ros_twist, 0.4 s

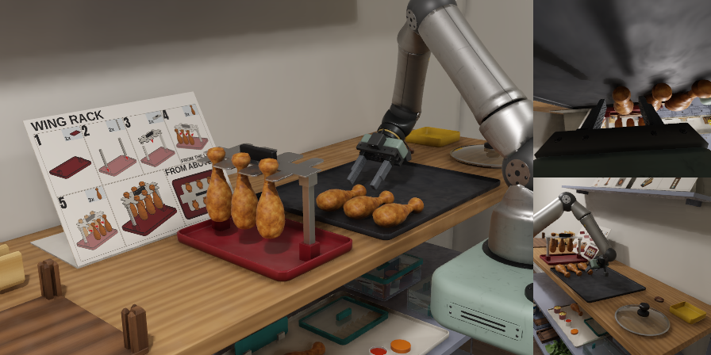R 487 -96 46, 0 76 -65, -100 0 -1, 58. Camera -421 1143 514, 68 -68 -29, -71 -70 -3

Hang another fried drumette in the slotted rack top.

twist: {linear: {x: 0.001, y: 0.027, z: -0.047}, angular: {x: 0.00, y: 0.00, z: 0.00}}
gripper: {position: 0.058}
